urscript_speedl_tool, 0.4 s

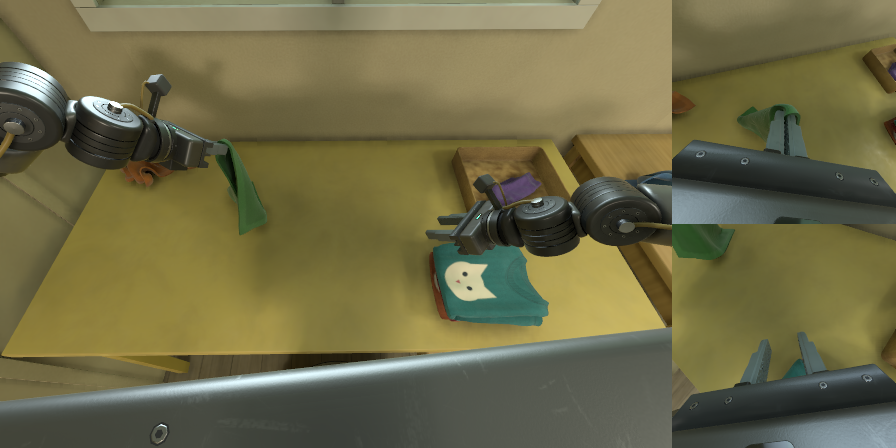R 224 533 332, -49 74 45, 67 0 74, 38. L -238 408 445, 37 69 62, 85 0 -52, 3. Base. Head -6 57. Camera 1484, 0 84 54, 100 0 0

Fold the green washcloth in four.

speedl(in_tool([0.000, 0.000, 0.000, 0.00, 0.00, 0.00]), a=5) # right
rq_move(167) # right
speedl(in_tool([0.069, 0.130, -0.005, -0.26, -0.03, 0.25]), a=5) # left
rq_move(251) # left
set_base([0.000, 0.000, 0.000])
set_head([0.00, 0.00])
